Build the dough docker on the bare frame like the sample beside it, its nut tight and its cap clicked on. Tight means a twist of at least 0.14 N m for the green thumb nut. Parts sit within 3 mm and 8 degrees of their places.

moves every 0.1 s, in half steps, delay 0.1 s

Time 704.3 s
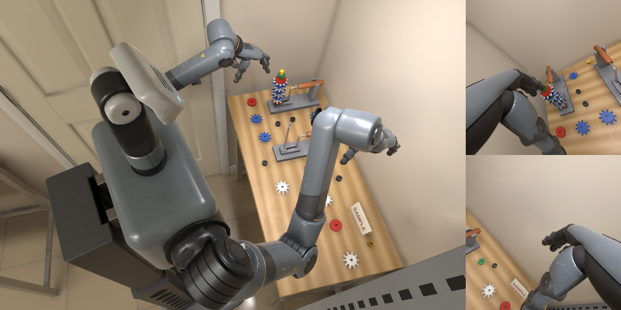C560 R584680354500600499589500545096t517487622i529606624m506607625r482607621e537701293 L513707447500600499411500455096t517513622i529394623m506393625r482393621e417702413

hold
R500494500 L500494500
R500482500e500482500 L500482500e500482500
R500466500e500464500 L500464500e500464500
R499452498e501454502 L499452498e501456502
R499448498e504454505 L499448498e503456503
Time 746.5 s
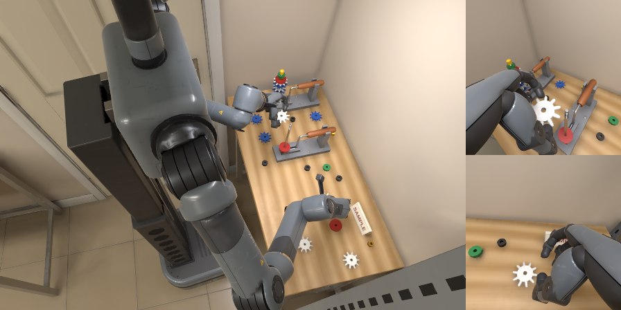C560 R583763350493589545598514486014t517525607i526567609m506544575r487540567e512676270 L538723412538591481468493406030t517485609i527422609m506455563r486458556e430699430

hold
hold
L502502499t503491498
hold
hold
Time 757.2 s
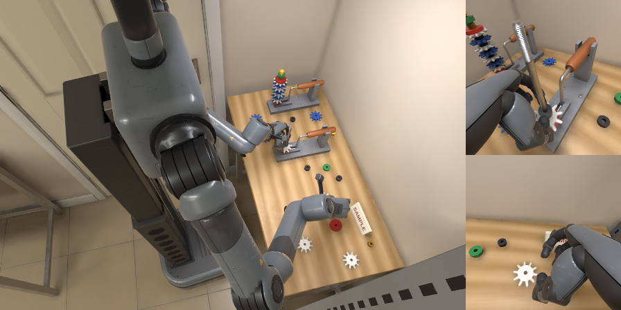C560 R583763350493589545598514486014t517525607i526567609m506544575r487540567e512676270 L546763409536591480466493406008t517472608i525438609m506455566r487458558e441700433

L500506500t500501500i500499500
Lt500502500i500498500
Lt500502500i500498500
L500500500t500503500i500498500
Lt500504500i500495500m500500502r500500501
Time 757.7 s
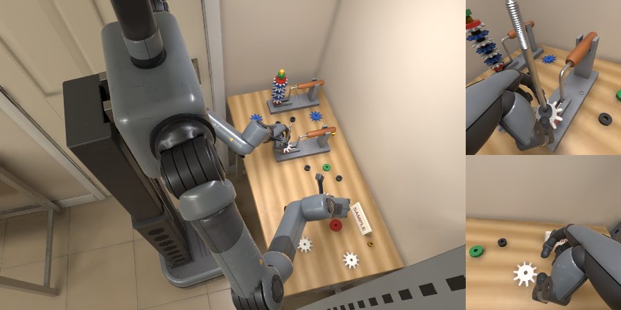C560 R583763350493589545598514486014t517525607i526567609m506544575r487540567e512676270 L546765409536591480466493406011t517474608i525437609m506456566r487459559e441700433

Lt500502500m500500505r500501504
Lt500501500i500496500m500500506r500501505
L493496504m500500505r500501505
L475486514m500500503r500500504
L453482532500498500500t500504500i500496500m500500502
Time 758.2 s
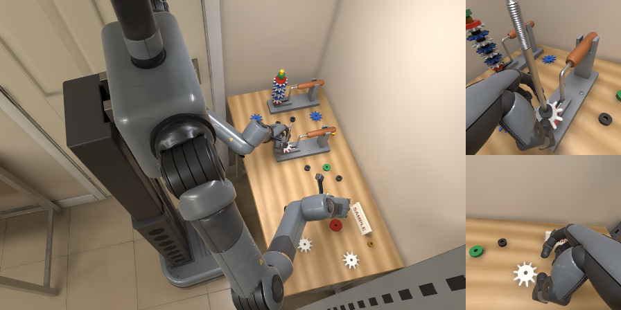C560 R583763350493589545598514486014t517525607i526567609m506544575r487540567e512676270 L546765410536591480466493406016t517477608i526431609m506456572r487460563e441700433

L436486550500490500500t500510501i501491500
L429496562499482498500t500511504i501489504m500500501e436482522
L428508571499476498500e440480521
L439524565500476500500t500503502e453484511
L467544542500480500500i500499500e484496497
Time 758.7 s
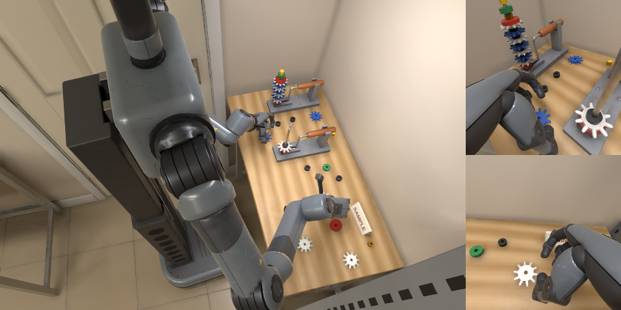C560 R582763351494589545598514486014t517525607i526567609m506544575r487540567e512676270 L530763424539591484478493403033t517487611i527420612m506456575r487460566e425696439

L490546520502486499500
L502526506
hold
hold
hold
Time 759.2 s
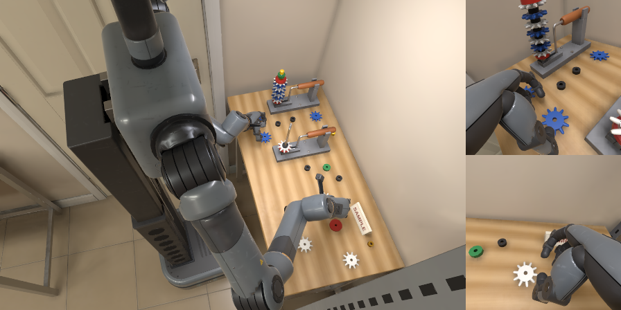C560 R583763350493589545598514486014t517525607i526567609m506544575r487540567e512676270 L526770430541591489488493401034t517488611i527419613m506456575r487460566e424696438

L511524494
L522548491
L518550492
L508538498
L500526500
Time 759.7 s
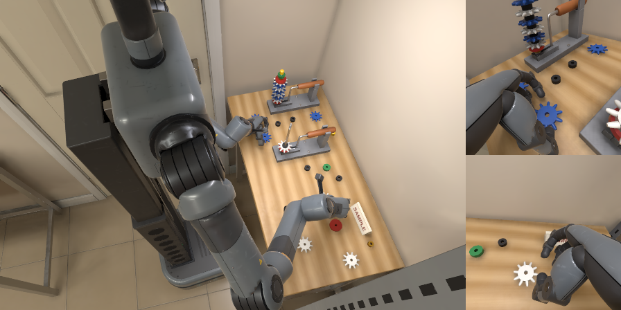C560 R583763350493589545598514486014t517525607i526567609m506544575r487540567e511676270 L529778429541591489488493401034t517488611i527419613m506456575r487460566e429698435

L498518501t501497497i500503497
L500512500t500495497i499505497
L500512500t500495497i500506497
L502506499t499496499i499505499
L500504500t499499500i500502500
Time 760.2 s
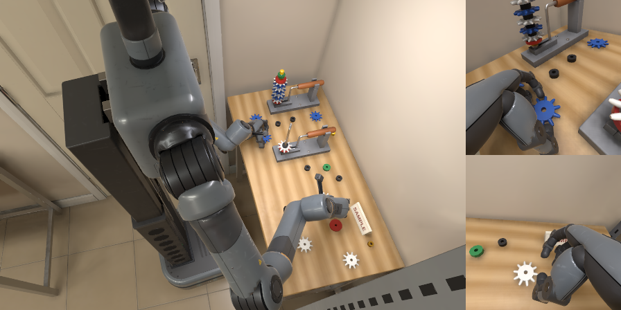C560 R582763350494589545598514486014t517525607i526567609m506544575r487540567e512676270 L529782429541590489488493401029t518485608i527422609m506456575r487460566e431698435

L500500500t500497500i500504499m500500498r500500498
L501494502t500495500i499506499m500500497r500500497
L501488502m500500497e496496508
L500482500t501494498i500507498m500500497r500500497e494496508
Lm500500497r500500497e495498506
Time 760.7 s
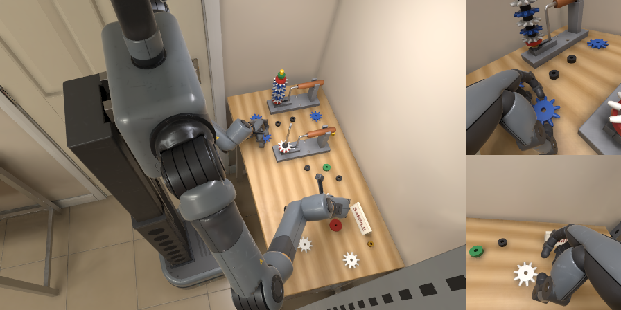C560 R583763351493589545598514486014t517525607i526567609m506544575r487540567e512676270 L529781429541591489488493401029t517485609i527422609m506456572r487459564e431698435

L498496501m500500497
Lm500500497r500500497
hold
L500496500t501494499i499508498m500500497r500499497
L500480500500502500500t501492498i499510497m500500497
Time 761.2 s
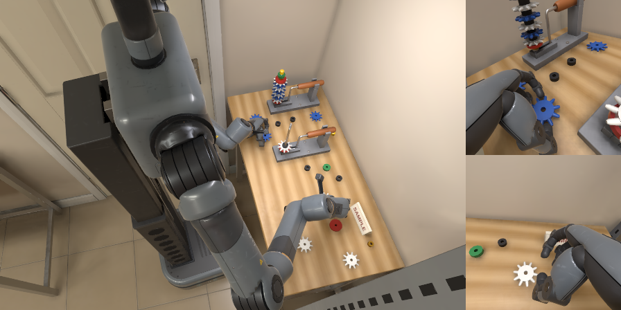C560 R583763351493589545598514486014t517525607i526567609m506544575r487540567e512676270 L529779429541591489488493401029t517484608i527421609m506456568r487459560e430698436

L499458498500504500500t502491498r500499498
L498432494500510500500i499511497m500499498r500499499
L496410495500516500500r500499499e467482527
L498402492500518500500e468480533
L499402490500518500500e474482529
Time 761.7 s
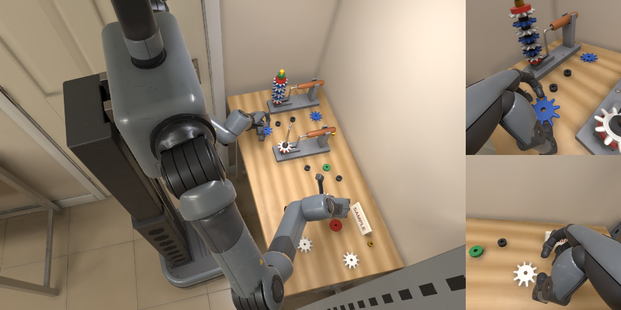C560 R583763350493589545598514486014t517525607i526567609m506544575r487540567e512676270 L529765428540591486481493402029t517484608i527422609m506455564r487458557e424695439

L501402489500518500500e479484526
L502404487500518500500e486486523
L507404483500518500500e496490520
L512408479500518500500e507498517
L526414471500520500500e528508510
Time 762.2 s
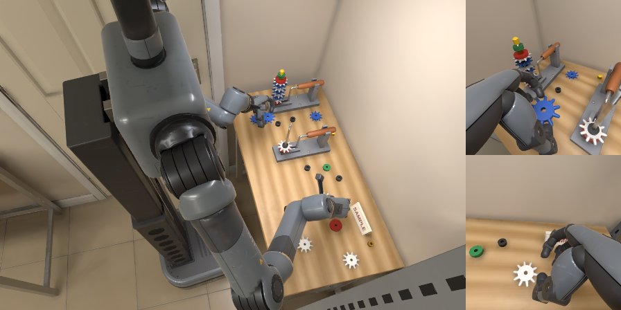C560 R583763350493589545598514486014t517525607i526567609m506544575r487540567e512676270 L529738424537591479464493407030t517484608i527422609m506455564r486457557e420691446

L539428463500518500500e549516501
L543456463500514500500
L538484469500508500500
L523496480500504500500
hold
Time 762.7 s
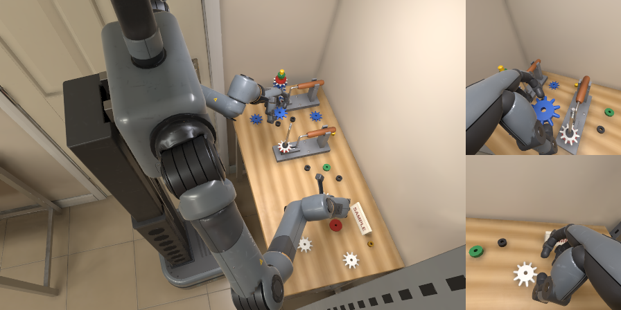C560 R583763350493589545598514486014t517525607i526567609m506544575r487540567e511676270 L538723415533591474451493413030t517484608i527422609m506455564r486457557e430695446

hold
hold
hold
hold
L502502499
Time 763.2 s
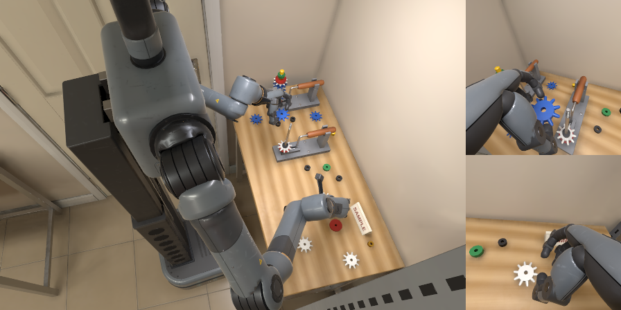C560 R582763351494589545598514486014t517525607i526567609m506544575r487540567e511676270 L538723414533591474451493413030t517484608i527422609m506455564r486457557e431695445

L502502499
hold
hold
L530504476503500501500t503490498
L556510453505500503500
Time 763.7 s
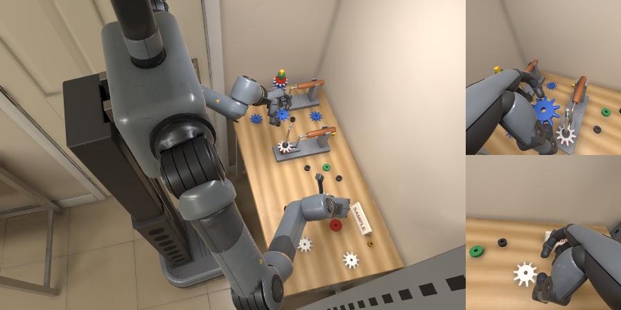C560 R583763350493589545598514486014t517525607i526567609m506544575r487540567e511676270 L539723414533591474451493413030t517484608i527422609m506455564r486457557e432695445

L547510462505500503500i499512497
L519508486
L500506500
L495504504
L495506504
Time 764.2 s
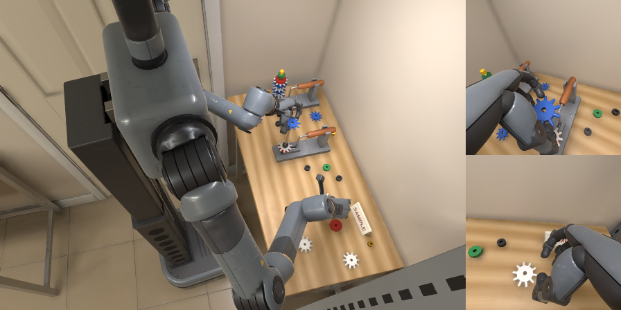C560 R583763350493589545598514486014t517525607i526567609m506544575r487540567e511676270 L547726407532592477451495413030t518485609i527422610m506455564r486457557e442698440

L500508500e501498508
L504512499
L502518499
L498538501
L499560503
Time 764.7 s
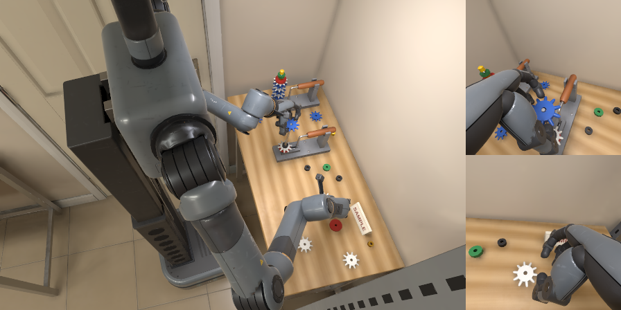C560 R583763350493589545598514486014t517525607i526567609m506544575r487540567e511676270 L547728408532592476451495413030t518485609i527422610m506455564r486457557e441698441

L499584504
L499600503e497500503
L499606503e503500503
L499600504e508502498
L498570501
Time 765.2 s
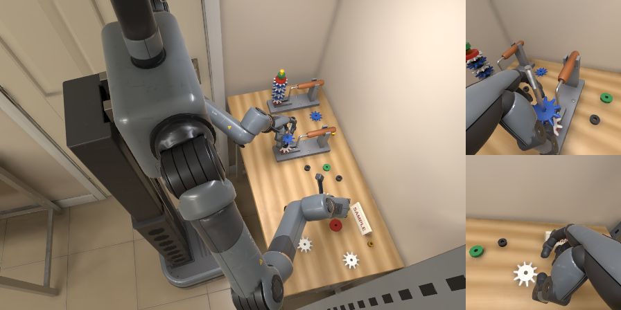C560 R583763351493589545598514486014t517525607i526567609m506544575r487540567e512676270 L547754409532592477451495413030t518485609i527422610m506455564r486457557e440698441

L498536501t501492498i499508497
L500514500t501497499i500503499
L500506500t500501501i500500501
Lt500502502i500499502
Lt500503503i500498504
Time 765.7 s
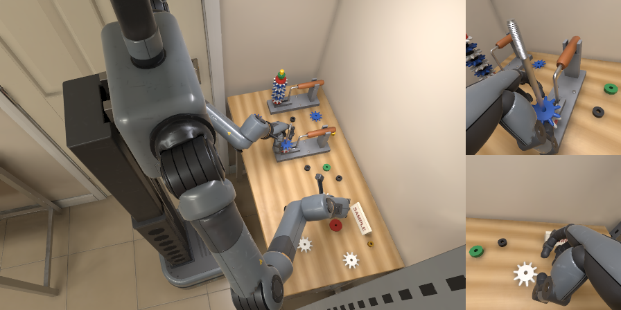C560 R583763350494589545598514486014t517525607i526567609m506544575r487540567e512676270 L546762409532592476451495413030t518485609i527422610m506455564r486457557e441699440

L500500500t500503504i500497504m500501503r500501503
Lm500501507r500502506
Lt499502501i500498501m500501507r500502507
Li500499500m500500506r500501506
Lm500500505r500500504
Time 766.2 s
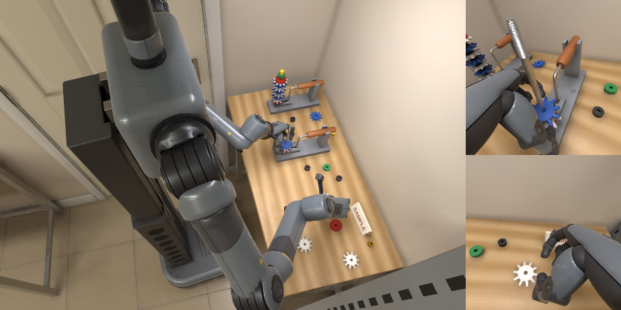C560 R583763350493589545598514486014t517525607i526567609m506544575r487540567e512676270 L546762409532592476451495413035t517489613i527418615m506457571r487460563e441699440

L500498500
hold
Lr500500501
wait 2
R491490519500504500500t500497500i500503500 L485484511
R482482543500508500500 L466468525
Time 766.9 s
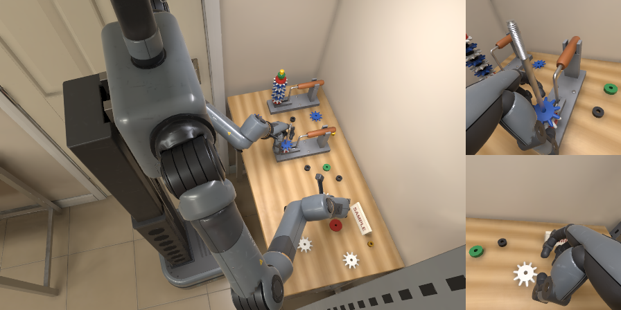C560 R583763350493589545598514486014t517525607i526567609m506544575r487540567e512676270 L546762409532592476451495413036t517490613i527418614m506457575r487460566e441699440

R471486568499512498500e495530531 L449468539498490501500
R464496585497516499500e493544550 L438474549498480501500
R462504592497518499500e488552569 L436474558498474501500
R464512591497520499500e487552578 L438474564498470501500
R467526588497520499500e487548586 L444476568498466501500
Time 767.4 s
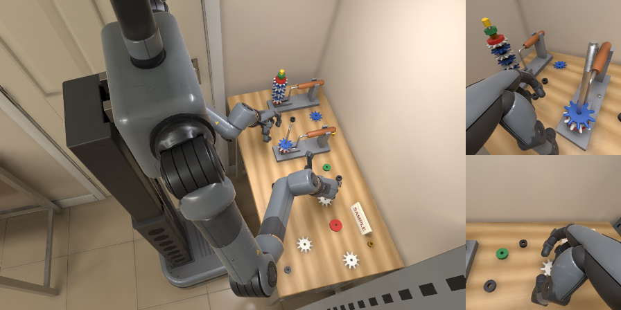C560 R575761369500590544596513474018t517522607i526570609m506544575r487540567e509685280 L533754420534592479462493408036t517490613i527418614m506457575r487460567e427695444

R471536582497518499500e488542590 L446478569498464501500
R481542565498514501500 L447476571498464501500
R492542540498510501500 L447476571498466501500e456478501
R495526518500506500500 L446476569498466501500e459476503
L446476567498466501500e459478496
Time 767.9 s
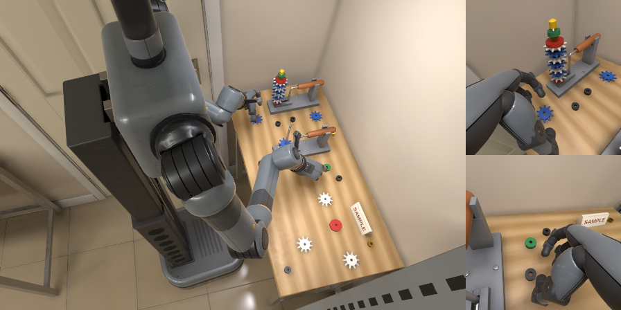C560 R570770388506591542591512460018t517522607i526570609m506544575r487540567e507695301 L518747440539591489493491401036t517490613i527418614m506457575r487460567e413689444

L443476566498466501500e460478492
L445476564500466500500e462478491
L452480555500474500500e468480493
R500502500 L462484546498480501500e475484495
L479490526
